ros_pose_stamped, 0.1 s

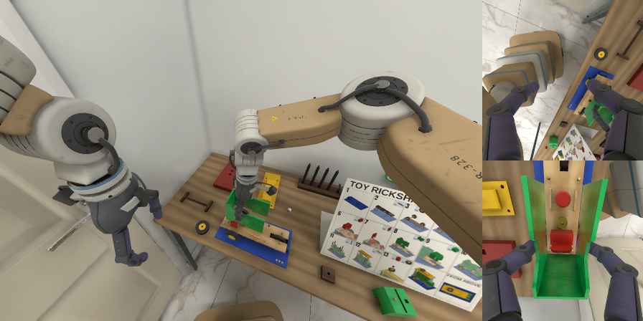R 405 -61 939, 1 2 -100, -86 50 0, 63, tips 0 -41 146, 0 39 146. L 270 152 1096, 0 -1 -100, 100 -8 1, 65, tips 0 42 146, 0 -40 147. Base. Head -7 41. Camera 103 -10 1415, 75 -9 -66, -12 -99 0
right_pose: {position: {x: 0.4049, y: -0.0607, z: 0.9385}, orientation: {x: -0.498, y: 0.867, z: 0.005, w: 0.009}}
right_gripper: {position: 0.0627}
right_thumb: {thumb_x: 0.0000, thumb_y: -0.0406, thumb_z: 0.1458}
right_index: {index_x: 0.0000, index_y: 0.0386, index_z: 0.1462}
left_pose: {position: {x: 0.2700, y: 0.1517, z: 1.0955}, orientation: {x: 0.736, y: 0.677, z: -0.001, w: 0.005}}
left_gripper: {position: 0.0654}
left_thumb: {thumb_x: 0.0000, thumb_y: 0.0416, thumb_z: 0.1462}
left_index: {index_x: 0.0000, index_y: -0.0404, index_z: 0.1468}
base: {forward: 0.0000, left: 0.0000, turn_left: 0.000}
head: {pan: -0.125, tilt: 0.715}

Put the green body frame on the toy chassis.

right_pose: {position: {x: 0.4053, y: -0.0609, z: 0.9212}, orientation: {x: -0.497, y: 0.867, z: 0.005, w: 0.010}}
right_gripper: {position: 0.0478}
right_thumb: {thumb_x: 0.0000, thumb_y: -0.0025, thumb_z: 0.1341}
right_index: {index_x: 0.0000, index_y: -0.0139, index_z: 0.1240}
left_pose: {position: {x: 0.2699, y: 0.1517, z: 1.0956}, orientation: {x: 0.736, y: 0.677, z: -0.001, w: 0.004}}
left_gripper: {position: 0.0658}
left_thumb: {thumb_x: 0.0000, thumb_y: 0.0417, thumb_z: 0.1462}
left_index: {index_x: 0.0000, index_y: -0.0407, index_z: 0.1468}
head: {pan: -0.127, tilt: 0.716}
